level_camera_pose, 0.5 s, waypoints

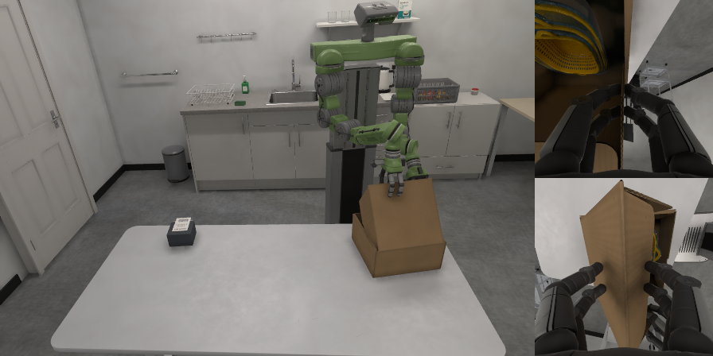R 467 772 1271, 1 99 -12, -10 12 99, 57, tips 19 -36 146, 18 37 147, -18 38 147, -18 -36 147. L 641 864 1336, 7 66 -75, 100 -1 8, 0, tips 18 5 146, 18 -8 147, -18 -8 146, -18 6 146. Base. Camera 1102, -3 47 88, 100 6 0
R617693568501599488490512599057t500500500i500500500m500500500r500500500 L660716584507566425600499508000t500500500i500500500m500500500r500500500 B500500500

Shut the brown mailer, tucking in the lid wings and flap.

R617693568501599490490510599054i500497499m500495500r500499500 Lt500501500i500499500m500499500r500501500
